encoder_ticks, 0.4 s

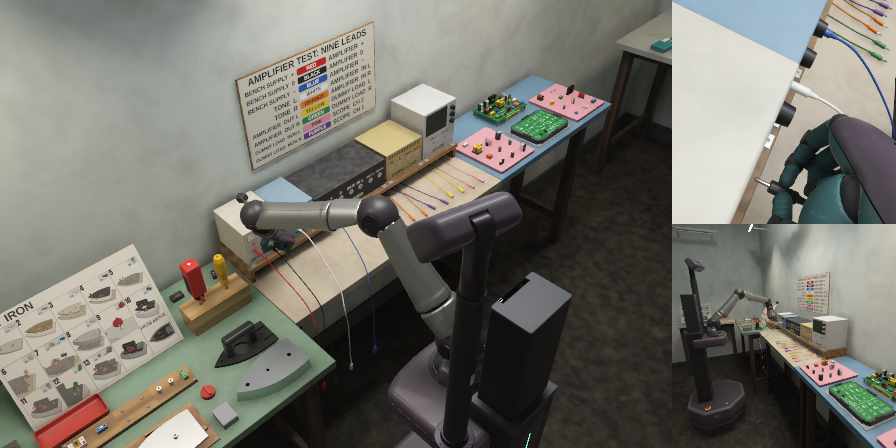R joints -5 45 23 62 -45 79 131, 678 99 906, 26 19 -95, -4 -98 -21, 0, tips 18 35 106, 19 55 108, 6 45 64, -10 43 57, -21 41 52. Torso joints 547. Base. Camera -466 764 2113, 59 -47 -65, -66 -75 -6
1990,2562,2309,2752,1532,2945,3535,0,18,35,106,19,55,108,6,45,64,-10,43,57,-21,41,52,547,0,0,2048

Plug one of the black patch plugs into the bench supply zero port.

1984,2583,2306,2714,1531,2957,3521,0,18,39,104,20,51,105,6,45,64,-10,43,56,-21,41,52,547,0,0,2048
